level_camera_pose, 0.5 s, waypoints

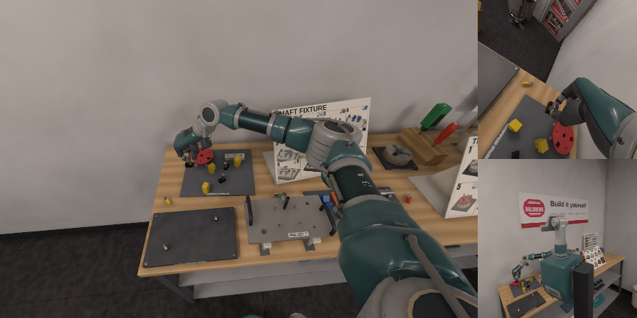R -177 512 471, -3 100 4, -100 -3 -1, 0, tips 15 37 124, 16 57 126, 6 46 63, -10 43 56, -22 42 51. Base. Head -20 47. Camera 666, 0 73 68, 100 0 0
R456628368497600504400497499000t500500500i500500500m500500500r500500500l500500500 B500500500 E500500

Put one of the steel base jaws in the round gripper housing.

R492608370490596527415477547000t501511496i502488496l501499500
